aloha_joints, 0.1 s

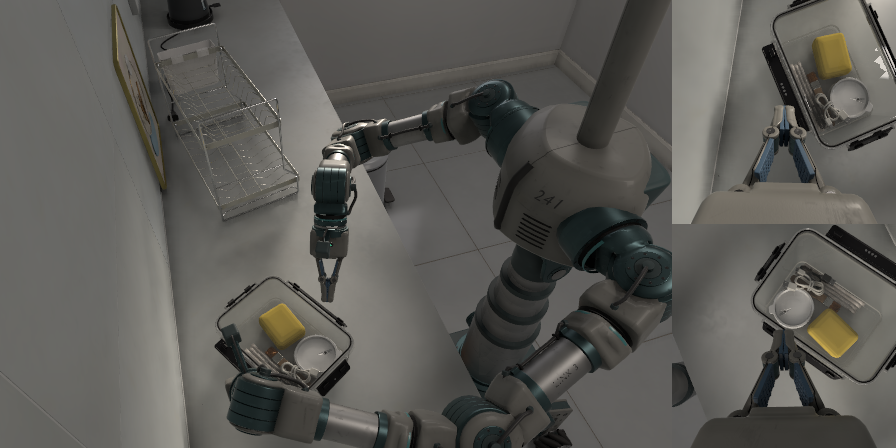R joints 60 32 -51 116 -111 83 1, 475 -20 930, 20 53 -82, 93 -37 -1, 0. L joints 74 22 -49 59 -95 86 -55, 660 109 927, 7 -57 -82, -99 -11 0, 0. Torso joints 306. Base. Camera 620 522 1778, -19 -63 -75, -96 29 0
[1.294, 0.385, -0.859, 1.025, -1.657, 1.504, -0.967, 0.00, 1.043, 0.553, -0.898, 2.019, -1.929, 1.449, 0.014, 0.00, 0.306, 0.000, 0.000, 0.000]

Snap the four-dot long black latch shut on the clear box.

[1.331, 0.326, -0.894, 0.958, -1.697, 1.494, -0.958, 0.00, 1.035, 0.597, -0.898, 2.091, -1.991, 1.497, 0.172, 0.00, 0.306, 0.000, 0.000, 0.000]
